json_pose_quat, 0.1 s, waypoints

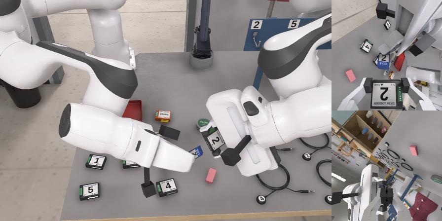R 610 -59 154, -9 88 -47, -71 -39 -58, 1. L 579 -4 177, -10 -81 -58, -41 -50 76, 50. Camera 1012 -84 690, -72 -5 -69, -6 100 0
{"right": {"position": [0.610, -0.059, 0.154], "rotation": [0.457, -0.799, 0.311, 0.236], "gripper": 0.001}, "left": {"position": [0.579, -0.004, 0.177], "rotation": [0.453, 0.864, -0.211, 0.052], "gripper": 0.050}}

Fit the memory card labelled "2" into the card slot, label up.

{"right": {"position": [0.610, -0.050, 0.156], "rotation": [0.487, -0.784, 0.287, 0.258], "gripper": 0.000}, "left": {"position": [0.579, -0.004, 0.178], "gripper": 0.039}}
